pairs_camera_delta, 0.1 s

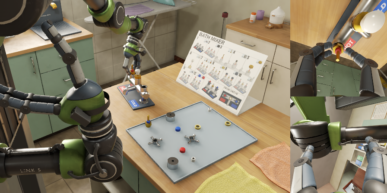R -192 -52 465, -72 -56 -41, -69 64 33, 126, tips 0 -75 146, 12 74 147, -12 74 147. L -67 -135 1528, 2 84 54, -59 45 -67, 34, tips 0 26 145, 12 -25 147, -12 -24 146. Base. Camera 1666, 0 -85 -53

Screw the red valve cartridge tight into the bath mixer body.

R: position x=+0 y=+0 z=+0 rotation rx=+0.1 ry=+0.0 rz=+0.0 index index_x=+0 index_y=+0 index_z=+0 middle middle_x=+0 middle_y=+0 middle_z=+0 | L: position x=+0 y=+0 z=-1 rotation rx=+0.4 ry=+0.8 rz=+0.6 grip=-17 thumb thumb_x=+0 thumb_y=-11 thumb_z=+0 index index_x=+0 index_y=+6 index_z=-1 middle middle_x=+0 middle_y=+10 middle_z=+0 | base forward=+0 left=+0 turn_left=+0.0
